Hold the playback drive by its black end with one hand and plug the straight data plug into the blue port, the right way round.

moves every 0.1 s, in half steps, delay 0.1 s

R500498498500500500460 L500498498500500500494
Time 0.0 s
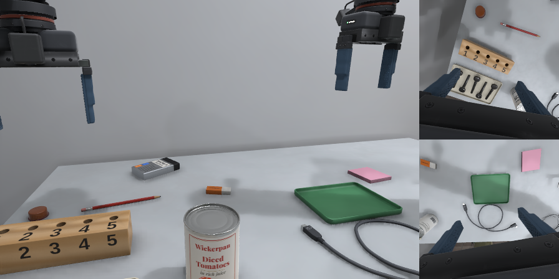C515 R571506379500600500591500540110e693469349 L435515345500600500591500541110e387478229

R495502491500500500460 L504500511
R487510484502500500460 L509502532
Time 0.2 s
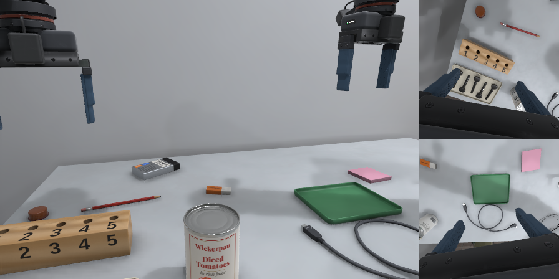C515 R571506379500600500591500540080e692469349 L436516346500600500591500541104e387478230

R478522474504500501462 L516506560502504500500
R469534466506500503500 L522512585502510500500
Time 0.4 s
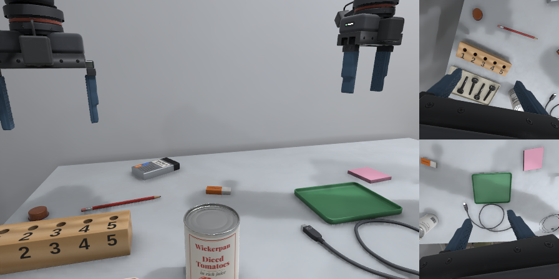C515 R568509376500600501591500540051e691469350 L437516352500600500592500540104e389478235

R465540464511502506500 L528516598502516500500
R465540466515502507500 L528516600504520503500e551506596
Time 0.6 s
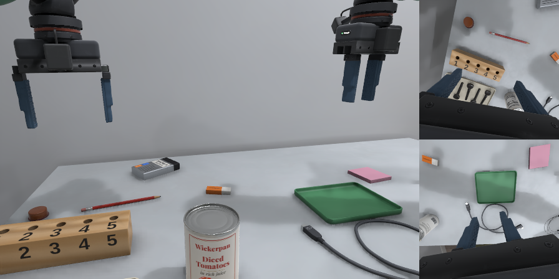C515 R565512374499600503592500540042e690470350 L439518360500600500593500536104e392479240

R465540464517502509500 L528516598506528503500e555504594
R464542462521502510500e480518511 L528518600508534501500e556508592
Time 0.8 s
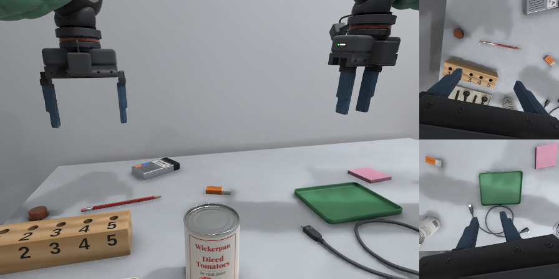C515 R561517370496599509592500540042e689472351 L442520371500600501596500528104e396479249

R465546466521502510500 L528522600508536501500
R466544470521502510500 L526522600510538502500
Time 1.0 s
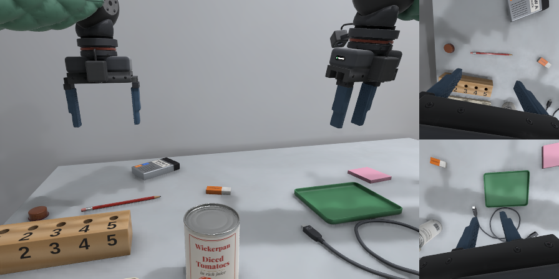C515 R558522367493598517592500539042e688474352 L445523382500600503599500516104e402480258

R468552470521502510500 L528530600510542502500
R470550473523502510500 L526532600510544500500
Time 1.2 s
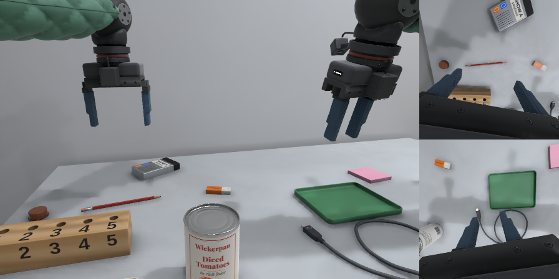C515 R553529363489596527593500538042e685477353 L448527396500600507600500497104e411482271

R472552473523502508500 L527534596510544500500
R472552475523502508500 L525538593510546500500e580522578
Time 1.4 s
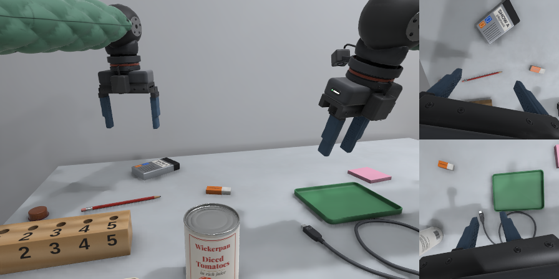C515 R551534361487594533593500537042e684478354 L451530404502600509599499485104e414483274

R473554477523502510500 L525546591511550498500e586528577
R477554480523500510500 L526550589511554496500e595538577
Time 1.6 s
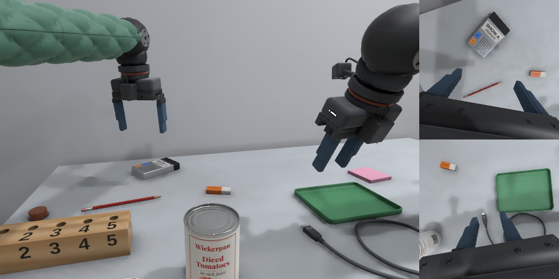C515 R548540359485590541593500536042e681482355 L453535414504599511595500468104e422485282

R481556483521500508500 L525558581511554496500e601540578
R483558483517502507500 L524564577511554496500
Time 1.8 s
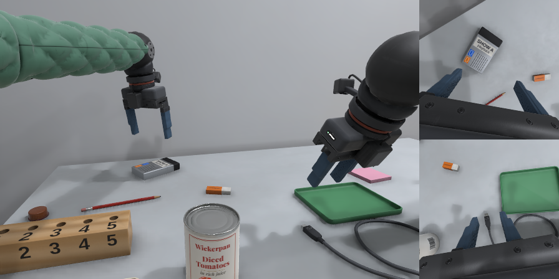C515 R546548357481585549593500536042e678488357 L457542426510599513584499445104e434489292

R486556486513502506500 L518566562509546497500
R490546488508500503500 L515558545507530497500
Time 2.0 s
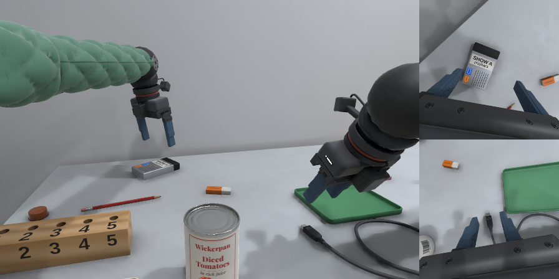C515 R544553356480583553594500535042e677490357 L459548432513598513575499433104e440492296

R494534489504500501500 L510546528504514499500
R493522491 L506534515
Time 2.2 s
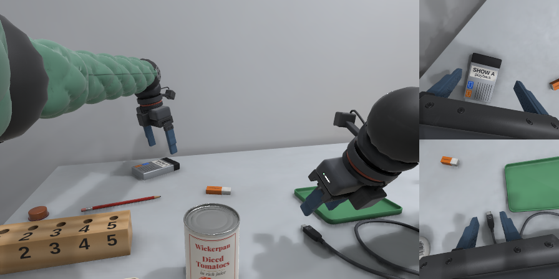C515 R544558355479581555594500535042e675494358 L460555437516598513568499427104e448495300

R495512493 L501516504
hold
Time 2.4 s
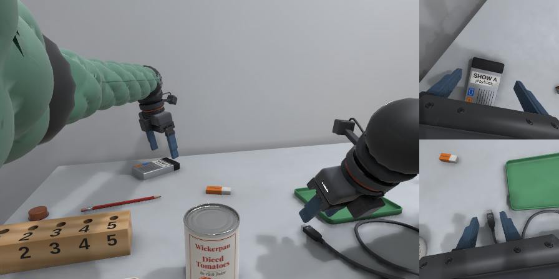C515 R543560355479581555594500535042e674496358 L461558439515598514568500426104e453497303

L499498496
hold
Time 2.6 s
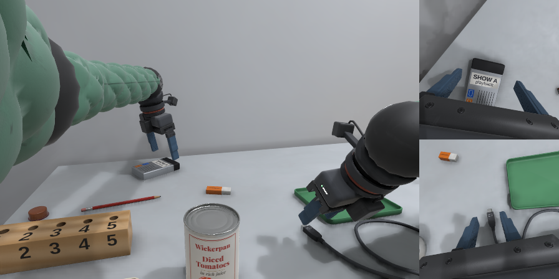C515 R543560354479581555594500535042e673497358 L461559439515598514568500426104e453497303

hold
R500498498
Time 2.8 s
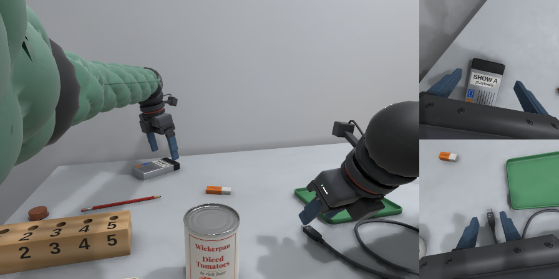C515 R543560354479581555594500535042e673496358 L461559439515598514568500426104e454497303

hold
R499496496e498498502
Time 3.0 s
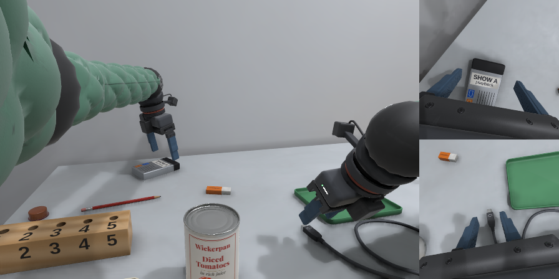C515 R543561354479581555594500535042e674497358 L461559439515598514568500427104e454497303

Re493494503
L501496496
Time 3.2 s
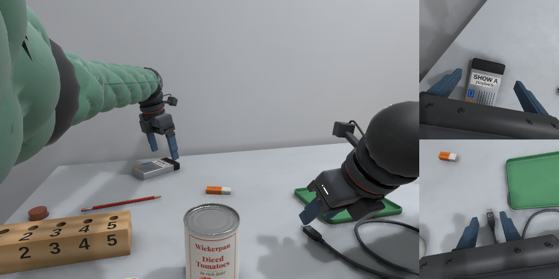C515 R543560354479581555594500535042e673495358 L461559439515598514568500427104e453497303

hold
hold
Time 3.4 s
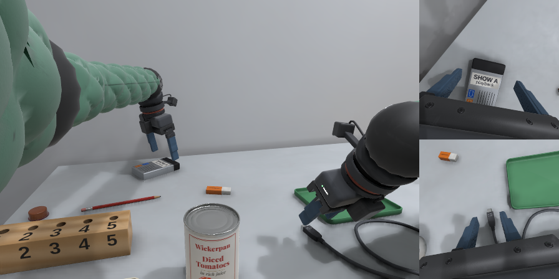C515 R543560354479581555594500535042e673495358 L461559439515598514568500427104e454498303

R500502498506500501494 L508498503500502500497
R500512498512500504500 L516506513
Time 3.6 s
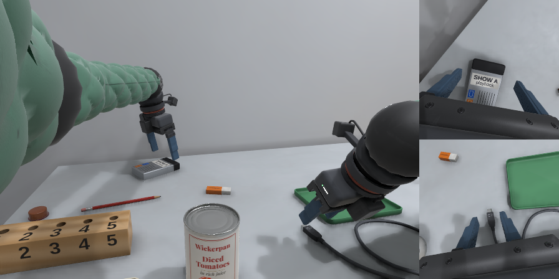C515 R543561354479580556594500535040e673496358 L461559440515598514567500426104e456497304

R500522498512500504500 L520524513500500500500
R500530498510502504500 L515538505
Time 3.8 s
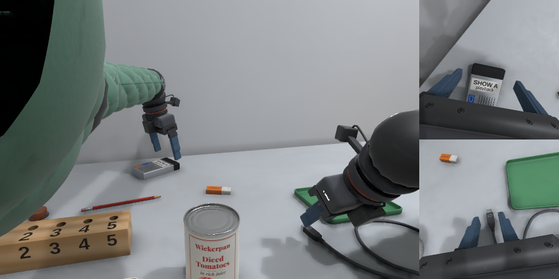C515 R543562354478578559594500535036e673497358 L463560442516598514567500426101e459497306

R498526498 L507538495
R497520495 L502528488
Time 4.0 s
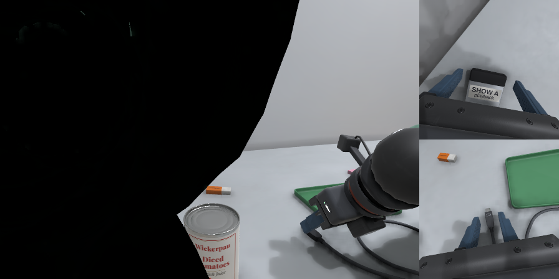C515 R543566355477576561594500534036e673499358 L464565443516598513567499426101e465499308

R498510498 L498514486
R498506498 L500506486500500500500
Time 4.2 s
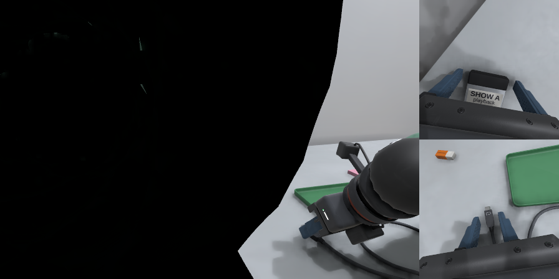C515 R543568354478576562594500534036e672501358 L464569443515598514567500426101e466501308

L504500488
hold
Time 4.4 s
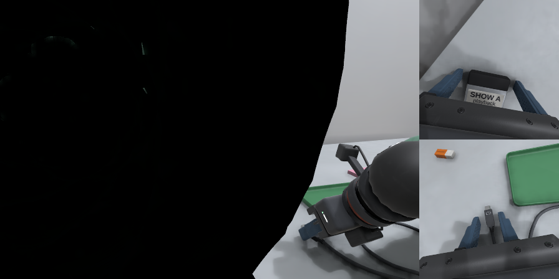C515 R543569354478576562594500534036e672502358 L464569443516598513567499426101e468502309

R500498498
R500498498500500500464 L500494486500500500460
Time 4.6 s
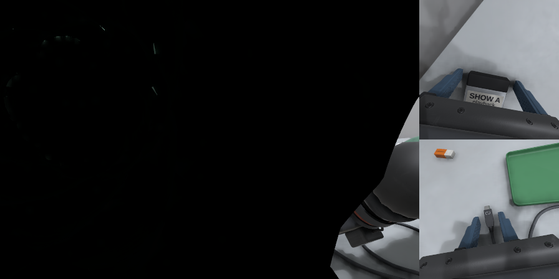C515 R543569355477576562594500534036e672502358 L464570443516598513567499426101e468502309

L500494486500500500460
L502494486500500500460
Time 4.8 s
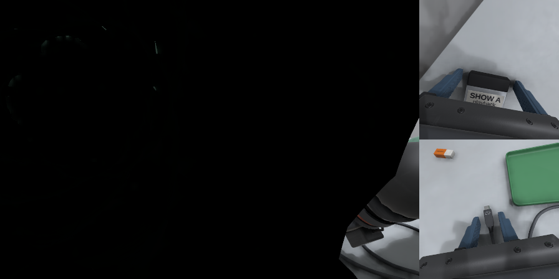C515 R543569355477576561594500534036e672502358 L464570443516598513567499426101e468501309

L502494486502500500460
L502494486502500500460
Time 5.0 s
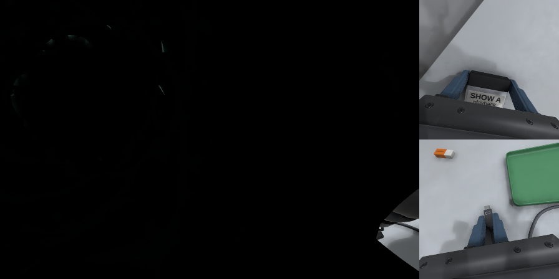C515 R543569355477576561594500534015e672502358 L464570443515598513567499426074e468501309

L500494486500500500490
R498496498 L504494487500500500490
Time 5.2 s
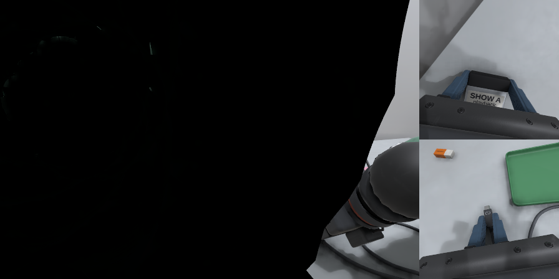C515 R543569355477576561594500534014e673502358 L464570443515598513567499426074e468502309

L504494487502500500490
hold
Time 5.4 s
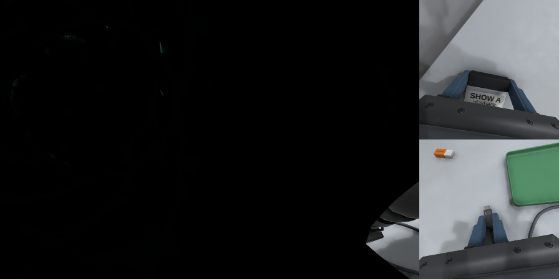C515 R543569355477576561594500534014e673502358 L464570443515598513567499426074e469501309

hold
L502494488
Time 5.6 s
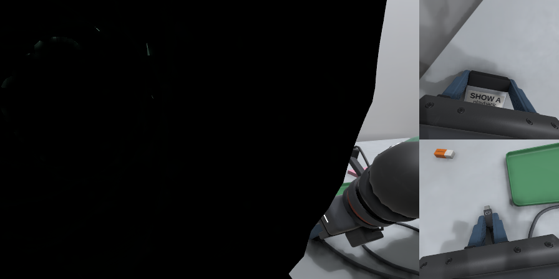C515 R543569355477576561594500534014e672502358 L464570443515598513567499426074e467502309

hold
hold
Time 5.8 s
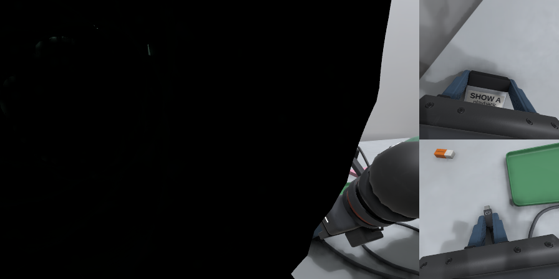C515 R543569355477576561594500534014e673502358 L464570443515598513567499426074e468502309

hold
hold
R499492496 L516480490502502498500
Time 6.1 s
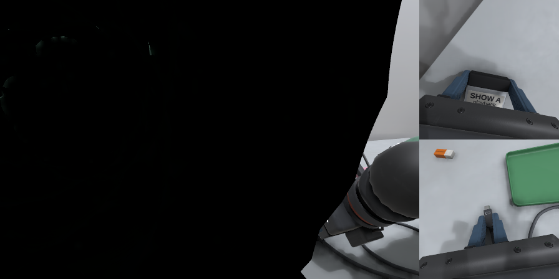C515 R543569355477576561594500534014e673502358 L464570443515598513567499426074e468502309

R499488496 L508468489502498500500
R498482498 L509458481500494502500
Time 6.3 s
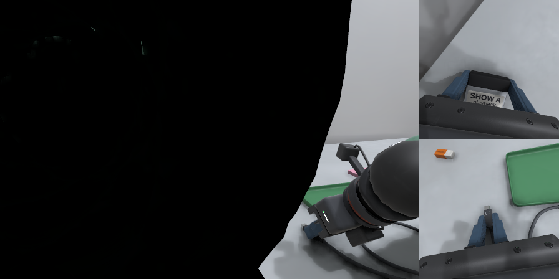C515 R543568354477576561594500534014e672502358 L466568443516598514567500425074e467502308

R498480498 L520452475498490502500
R497478495 L537452474498480502500
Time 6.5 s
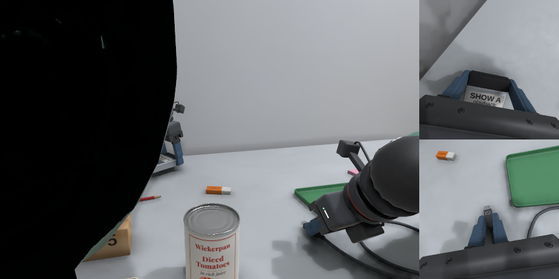C515 R543567355477576561594500534014e672501358 L467564442515598514569500428074e462501306

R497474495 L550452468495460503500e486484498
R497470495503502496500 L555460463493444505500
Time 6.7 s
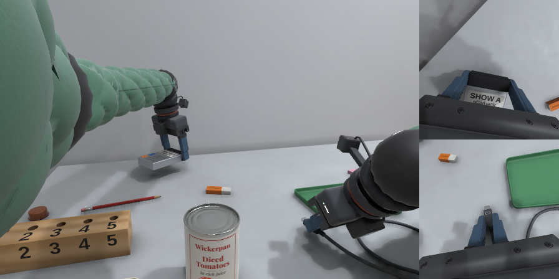C515 R543564354477576561594500534014e673500358 L471560439512598514576500435074e456500304

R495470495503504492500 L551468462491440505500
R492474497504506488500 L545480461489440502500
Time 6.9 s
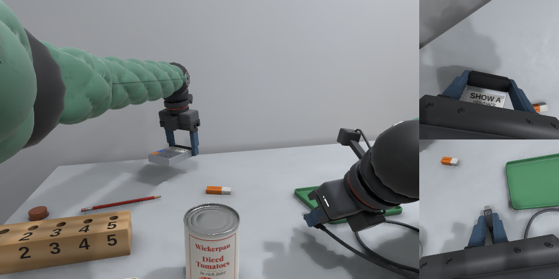C515 R543561354480575563594497533014e670498359 L479555434506599514591500458074e450497301

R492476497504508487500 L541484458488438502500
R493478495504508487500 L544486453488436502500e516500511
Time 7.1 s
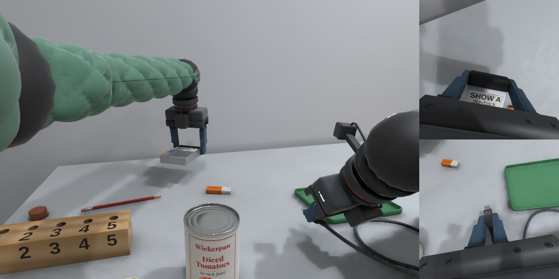C515 R542559354484575564595494531014e668497360 L482554431503599512597500474074e449496301

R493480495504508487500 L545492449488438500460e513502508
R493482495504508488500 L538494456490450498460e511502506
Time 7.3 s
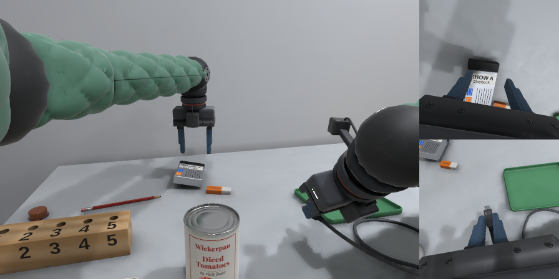C515 R541557354491575566595487528014e661495362 L488553425500600507600500504064e447495300

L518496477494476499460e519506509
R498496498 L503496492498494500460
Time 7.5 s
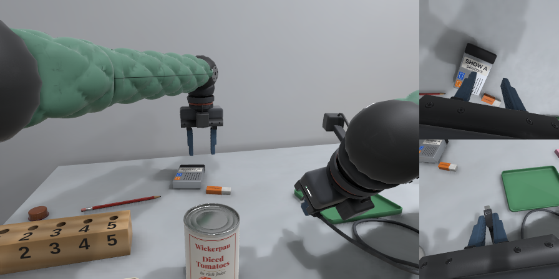C515 R541555353494574566595485526014e659494363 L490553422500600505599499514039e447495300

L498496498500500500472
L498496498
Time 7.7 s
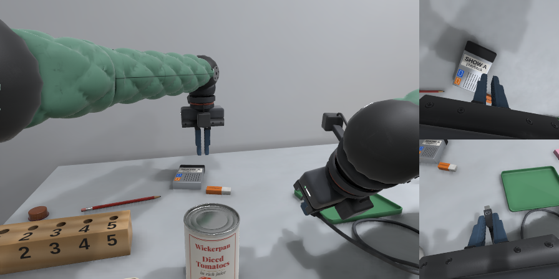C515 R541556354494574566595485526014e658494363 L490553422500600504599500515000e447495300

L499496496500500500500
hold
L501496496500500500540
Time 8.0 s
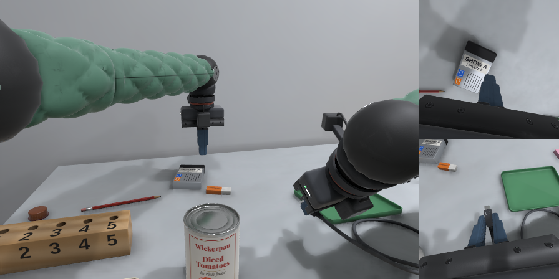C515 R541556354494574566595485526014e658494363 L490553422500600504599500515000e447495300

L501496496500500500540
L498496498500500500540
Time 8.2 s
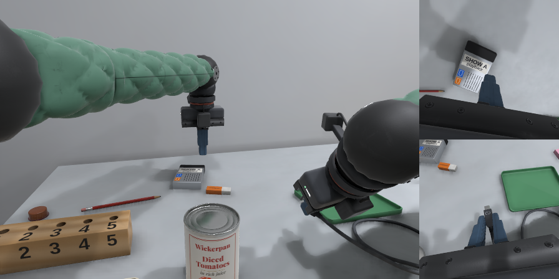C515 R541556354494574566595485526014e658494363 L491553422500600504599500515000e447495300

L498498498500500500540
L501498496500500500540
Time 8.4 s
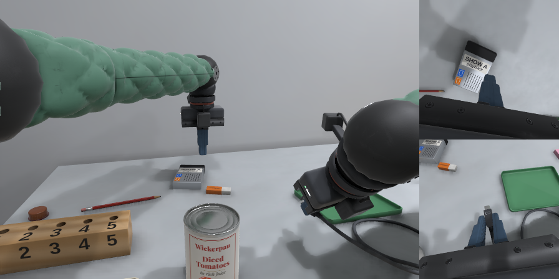C515 R541556354494574566595485526014e658494363 L490553422499600504599500515000e447495300

L501496496500500500540
L498496498502500500540
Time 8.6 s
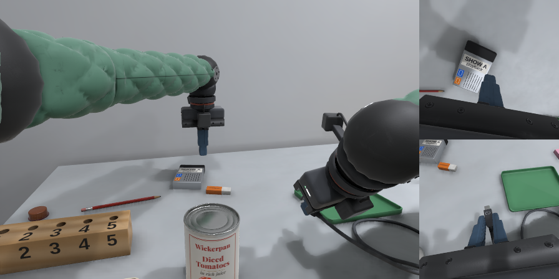C515 R541556354494574566595485526014e658494363 L491553422499600504599500515017e447495300

L498496498502500498540
L499496496500500498540
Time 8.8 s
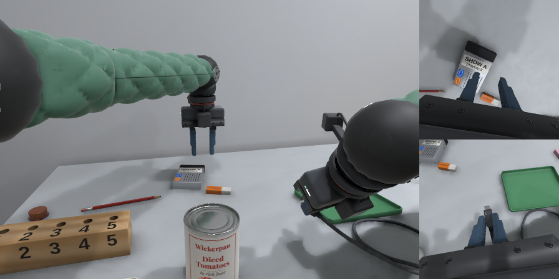C515 R541556354494574566595485526014e658494363 L490553422499600505599500515049e447495300

L499496496500500500540
L500496498500500500524
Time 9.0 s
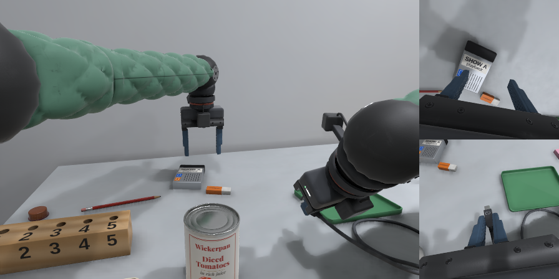C515 R541556354494574566595485526014e658494363 L490553422500600505599499515088e447495300

hold
hold
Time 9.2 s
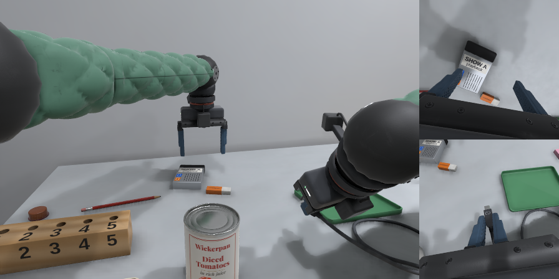C515 R541556354494574566595485526014e658494363 L491553422500600504599499515102e447495300

hold
L496498499
L484498510504504501500
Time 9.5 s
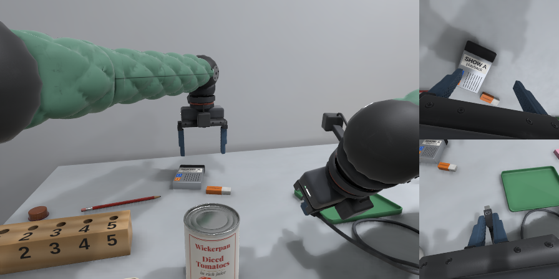C515 R541556354494574566595485526014e658494363 L490553422500600504599499515102e447495300

L474502522508508501500
L466516533516520503500
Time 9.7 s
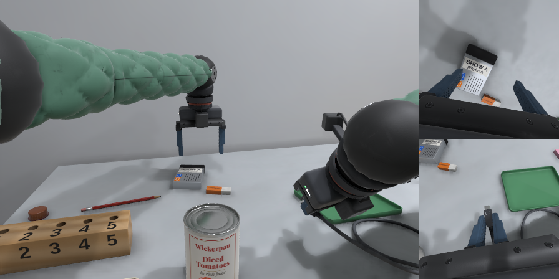C515 R541556354494574566595485526014e658494363 L488553424500600506599499513102e447495300

L466532535522528502500
L473548526520524501500
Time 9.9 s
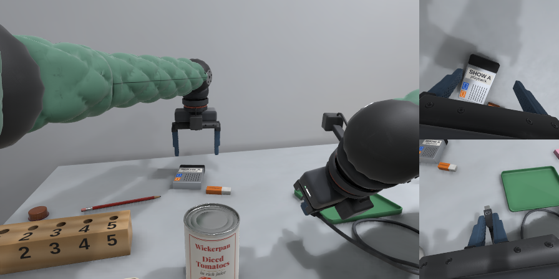C515 R541556354494574566595485526014e658494363 L484557429500599514600500502102e446498299

L484556513514516500500e512538502
L495550503e518532503
